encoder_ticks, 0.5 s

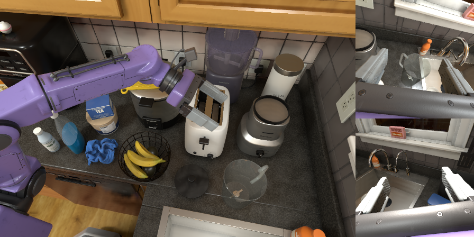R joints 147 96 75 113 93 61 -31, 500 -378 396, 87 44 -20, 48 -86 16, 94. L joints 164 0 -46 90 97 -69 119, 584 466 370, 88 -20 -43, -16 -98 13, 94. Torso joints 724. Camera 568 117 815, -14 56 -81, 98 19 -4
3718,3144,2901,3331,3104,2738,1701,94,3911,2050,1525,3071,3156,1267,3407,94,724

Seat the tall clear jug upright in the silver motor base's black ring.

3717,3144,2900,3331,3104,2738,1701,94,3826,2203,1761,3054,3178,1566,3078,94,724
